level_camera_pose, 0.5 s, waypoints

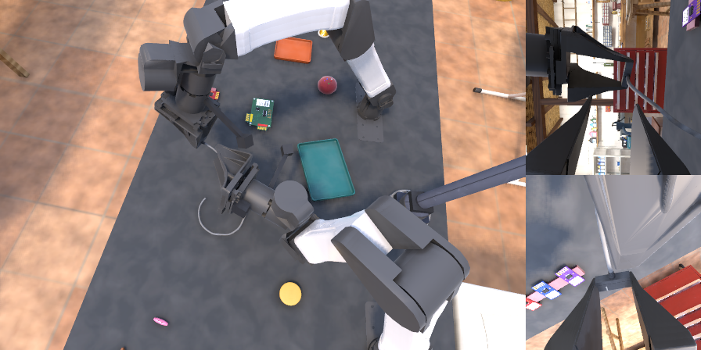R -99 585 354, -31 95 -2, -47 -17 -87, 34. L -52 578 310, -87 -4 49, -14 98 -16, 45. Camera 697, 6 91 42, 100 -6 0
R475646338469595498453483413034 L487644328413496549486598484045

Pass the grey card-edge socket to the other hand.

R475646338469595498453483413024 L484647331413498549489598485037
